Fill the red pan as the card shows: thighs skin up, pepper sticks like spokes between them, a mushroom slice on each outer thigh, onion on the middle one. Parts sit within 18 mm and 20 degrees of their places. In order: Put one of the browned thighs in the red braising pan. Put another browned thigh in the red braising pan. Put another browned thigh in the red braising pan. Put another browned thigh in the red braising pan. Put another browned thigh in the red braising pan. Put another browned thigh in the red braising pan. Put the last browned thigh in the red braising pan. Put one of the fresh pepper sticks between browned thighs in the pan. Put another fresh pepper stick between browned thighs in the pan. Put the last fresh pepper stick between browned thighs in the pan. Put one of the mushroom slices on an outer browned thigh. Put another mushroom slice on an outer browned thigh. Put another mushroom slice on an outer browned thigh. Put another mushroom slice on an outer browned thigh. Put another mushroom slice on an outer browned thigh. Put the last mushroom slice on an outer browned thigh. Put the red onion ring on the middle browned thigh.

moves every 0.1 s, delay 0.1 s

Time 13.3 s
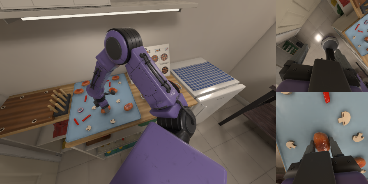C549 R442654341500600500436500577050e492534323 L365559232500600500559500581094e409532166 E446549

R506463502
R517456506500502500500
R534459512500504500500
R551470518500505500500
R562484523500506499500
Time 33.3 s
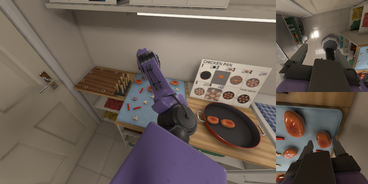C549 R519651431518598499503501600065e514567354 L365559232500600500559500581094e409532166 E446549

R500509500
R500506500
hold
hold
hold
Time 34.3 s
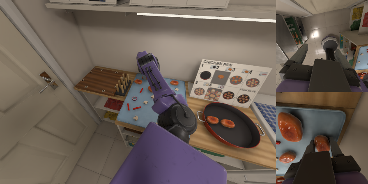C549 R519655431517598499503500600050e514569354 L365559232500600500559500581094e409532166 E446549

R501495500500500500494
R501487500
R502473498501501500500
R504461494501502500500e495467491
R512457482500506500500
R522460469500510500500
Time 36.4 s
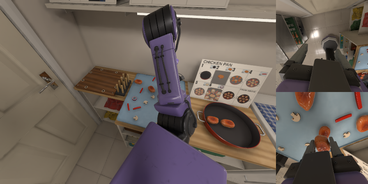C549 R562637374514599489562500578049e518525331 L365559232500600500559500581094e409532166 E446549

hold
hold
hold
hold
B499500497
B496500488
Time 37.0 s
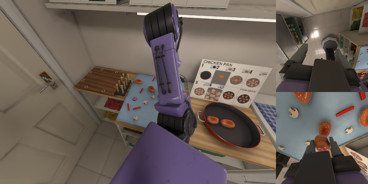C549 R564637371513599489565500576049e519525330 L365559232500600500559500581094e409532166 E446549

B493500474
R502500499 L502499501 B489500460
R503500499 B485501448
R503500499 B482501438
B480501431
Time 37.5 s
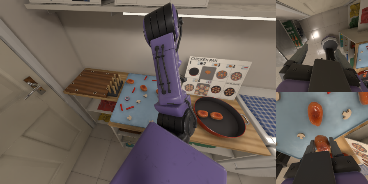C549 R564637371513598489565500576049e522525329 L365559233500600500559500581094e408532168 E446549

L501499500 B479501427
R501499499 L500500500 B478502424
B479502424
B479502427
B481501434
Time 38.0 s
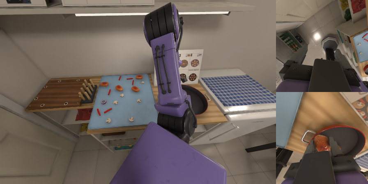C549 R564637371513599489565500576049e523525329 L365559233500600500559500581094e408532169 E446549

B483501442
B486501452
R498499500500500499500 L498501498 B489501463
B494501476
R497500501 B498500490
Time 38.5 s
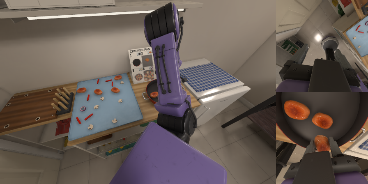C549 R564638371513599489565500576049e519525330 L365559233500600500559500581094e408532167 E446549

L498501498
hold
hold
hold
hold
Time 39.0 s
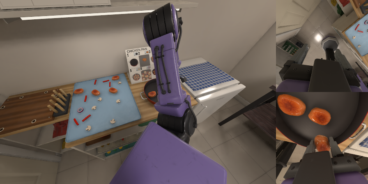C549 R564637371514598489565500576049e519525331 L365559232500600500559500581094e409532166 E446549

hold
hold
hold
hold
hold
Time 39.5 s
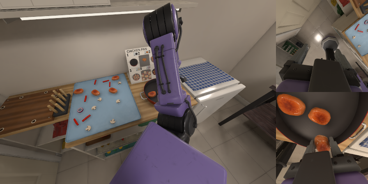C549 R564638371514598489565500576049e518525331 L365559232500600500559500581094e409532166 E446549

R501504499500501500500
R503508499500502500500
R505517498500504500500
R507524497500505500500
R508529496500506500500
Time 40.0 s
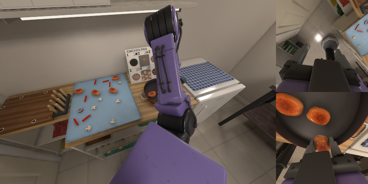C549 R565642370513598488567500574049e520527334 L365559232500600500559500581094e409532166 E446549

R508530496500506500500
R506527497
R504522498
R501516499500501500500
R500510500
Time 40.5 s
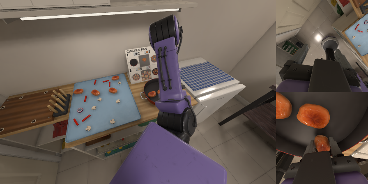C549 R567653369512598487571500570049e524532339 L365559232500600500559500581094e409532166 E446549

R500506500
R500504500500500500516
hold
hold
hold
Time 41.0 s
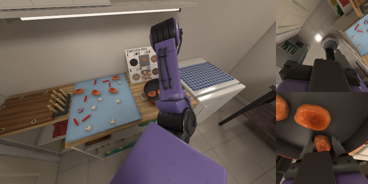C549 R567654369512598487571500570065e525533341 L365559232500600500559500581094e409532166 E446549

R500499499
R500494499
R499486500
R496473501
R489462502501500501510e483480478
R473460504502499501500
R456466507502497502500
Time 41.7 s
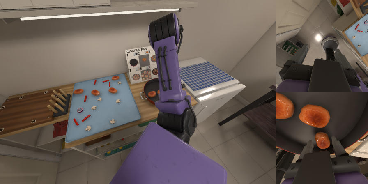C549 R565646370512599488571500570075e520527334 L365559232500600500559500581094e409532166 E446549

R442479510502496503500
R435490511502496503500
R432498512502496504500
R430500512503496504500e474501485
R430501512503496504500
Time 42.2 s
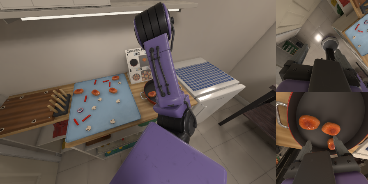C549 R542639374509599492568500574075e509524326 L365559232500600500559500581094e409532166 E446549

R429500512503496504500
R429501512503496504500
R429501512503496504500
R430501512503496504500e478508492
R432501511502496504500e479509493
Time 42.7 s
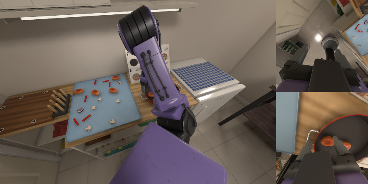C549 R513639379505600497563499577075e499526321 L365559232500600500559500581094e409532166 E446549

R439500510502496504500e481510495
R448500508502497504500
R462500507502498503500
R474500505
R486500503
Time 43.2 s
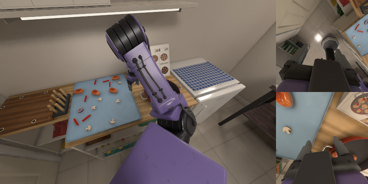C549 R492639383501600500560500580075e493530319 L365559232500600500559500581094e409532166 E446549

R494500501500499501500
R498500500
hold
hold
B504500505
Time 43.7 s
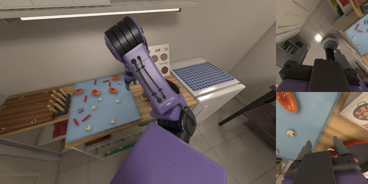C549 R489639383500600500559500581075e493530319 L365559232500600500559500581094e409532166 E446549

B514500519
B526501537
R495501501 L495503500 B534502550
B536502551
B530501540
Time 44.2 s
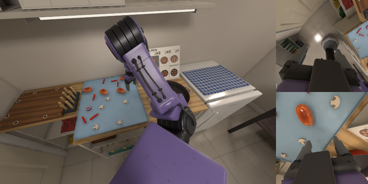C549 R489639383499600500559501581075e489530320 L365559232500600500559500581094e408532165 E446549

B517500522
L507496499
R508498499
hold
hold
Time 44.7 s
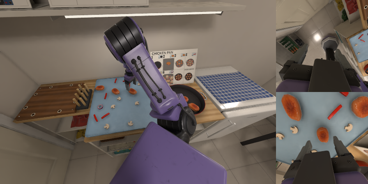C549 R488639383500600500559500581075e492530320 L365559232500600500559500581094e408532166 E446549

hold
hold
hold
hold
R501500500
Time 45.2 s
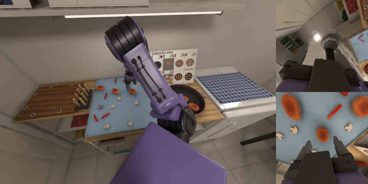C549 R489639383500600500559500581075e493530320 L365559232500600500559500581094e409532166 E446549

hold
hold
hold
hold
R501503500
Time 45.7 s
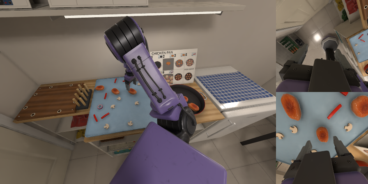C549 R489639383500600500559500581075e493530320 L365559232500600500559500581094e409532166 E446549

R501508500500501500500
R501517500500502500500
R501525500
R502529500500502500500
R502529501500502500500
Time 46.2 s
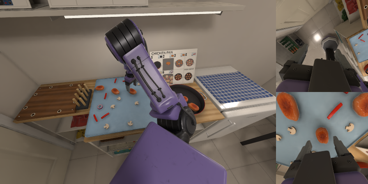C549 R489645383500600500561500580075e492533323 L365559232500600500559500581094e409532166 E446549

R502526500
R501522500
R500515500501501500500
R500510500
R500506500
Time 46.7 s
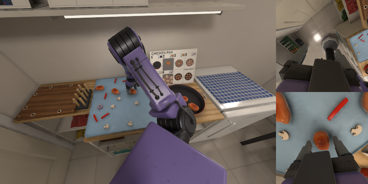C549 R490654383500600500562500578075e491537327 L365559232500600500559500581094e409532166 E446549

hold
hold
R500501500
R500501500500500500470
R500500500
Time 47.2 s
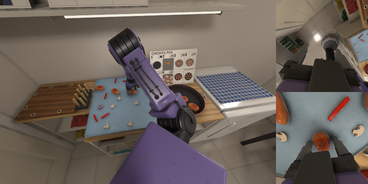C549 R490655384500600500562500578064e491538327 L365559232500600500559500581094e409532166 E446549

hold
hold
R500499500
R500494500
R501486500500500500494
R504471500500501500500e502485486
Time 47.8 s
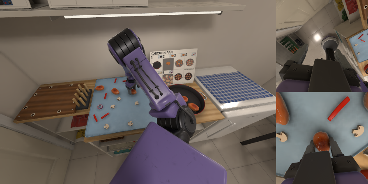C549 R490655384500600500562500578050e492537327 L365559232500600500559500581094e409532166 E446549

R510459499500503500500e505479481
R525456499500508500500
R542462499500514500500
R558476500499519500500
R566488500499522500500
